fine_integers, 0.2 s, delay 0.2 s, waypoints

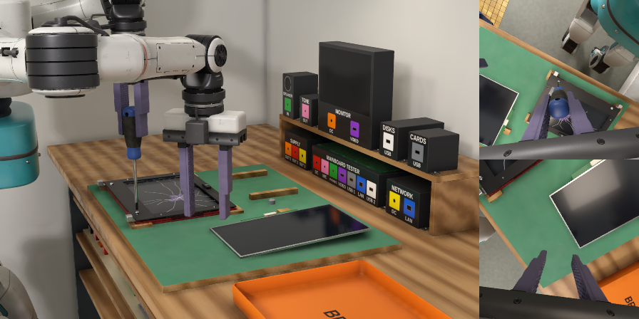R 395 -331 98, 0 0 -100, 82 -57 0, 50. L 312 -103 195, 0 0 -100, -66 75 0, 31. Base. Camera 112 -1463 489, 28 93 -25, 96 -29 -2
39456,-33063,9784,-27782,-14596,-47,5030,31212,-10258,19550,11131,-29371,-49,3101,0,0,0

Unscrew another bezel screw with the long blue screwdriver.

39481,-33051,9757,-27783,-14600,-47,5030,31161,-10347,19451,-3196,-31253,-9,38,26,-2,-10
